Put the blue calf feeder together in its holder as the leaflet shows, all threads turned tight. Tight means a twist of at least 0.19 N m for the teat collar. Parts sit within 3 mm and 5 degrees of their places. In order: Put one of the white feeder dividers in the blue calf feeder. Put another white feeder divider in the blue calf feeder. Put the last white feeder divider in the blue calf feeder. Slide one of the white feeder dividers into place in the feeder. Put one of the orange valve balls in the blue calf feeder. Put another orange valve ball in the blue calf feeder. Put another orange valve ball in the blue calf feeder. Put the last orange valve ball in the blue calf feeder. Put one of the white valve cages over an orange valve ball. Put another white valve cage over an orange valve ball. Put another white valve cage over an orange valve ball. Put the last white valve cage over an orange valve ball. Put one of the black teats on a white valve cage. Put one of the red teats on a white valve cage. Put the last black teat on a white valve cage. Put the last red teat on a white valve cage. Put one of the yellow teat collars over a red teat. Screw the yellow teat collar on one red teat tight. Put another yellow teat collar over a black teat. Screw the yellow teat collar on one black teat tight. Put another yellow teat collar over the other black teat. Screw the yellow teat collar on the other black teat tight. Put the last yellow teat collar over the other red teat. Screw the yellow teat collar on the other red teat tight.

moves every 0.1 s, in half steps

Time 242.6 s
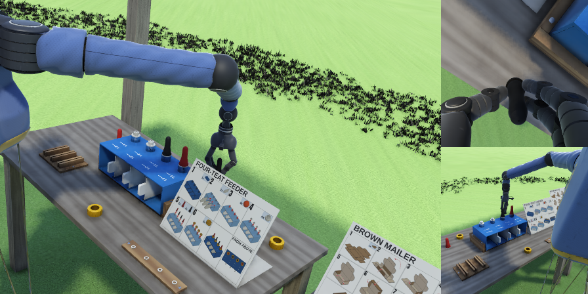C525 R533737697501600501402500522019t500479676i515521678m485520677e511599602

R411448526
R407456524
R405458527
R405462527e495490529
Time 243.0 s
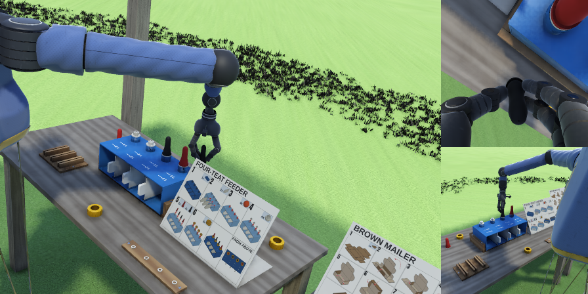C525 R512725704501600500402501522019t500479676i515521678m485520677e511596603

R405462527e494488536
R405462527e492494536
R404462529e491492540
R405468527e489494544
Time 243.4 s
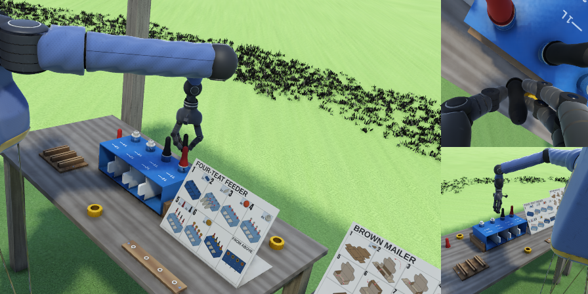C525 R492718710500600500402500522019t500479676i515521678m485520677e509593610

R406464529e487492545
R407464526e486490545
R405464527e486488547
R409464526e477468557
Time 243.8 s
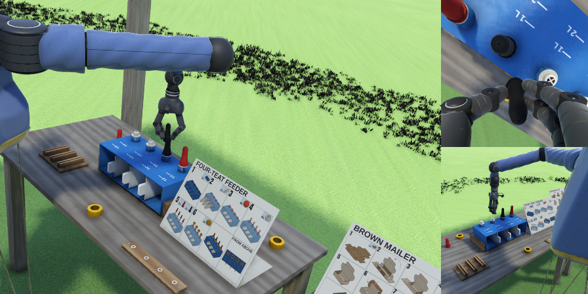C525 R471711716500600500402500522019t500479676i515521678m485520677e506590620

R417468523e477452555
R436474517e478454547
R457482510e485472529
R481488505e494496513
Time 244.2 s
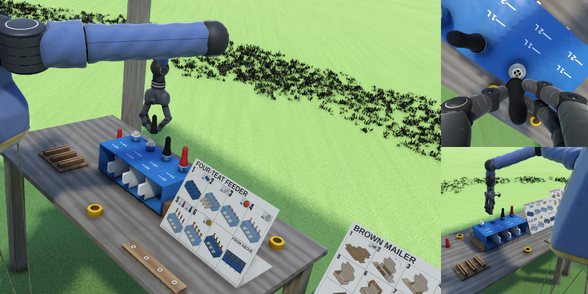C525 R458706720500600500402500522019t500479676i515521678m485520677e502581630

Re499506504
hold
hold
R497502492
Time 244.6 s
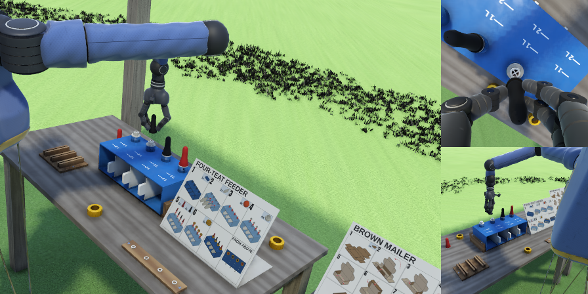C525 R457706721500600500402500522019t500479676i515521678m485520677e501581630

R496512487502500502500
R497524480
R496534478501500504500t500505498i500495498
R497536482
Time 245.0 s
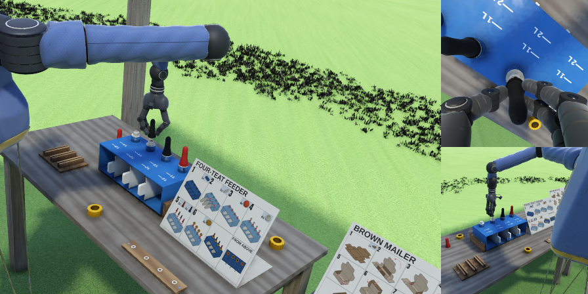C525 R457710718499600501402499522019t500479676i515521678m485520677e503584627

R498530488
R495524495502500500500
R496518499
R495516497
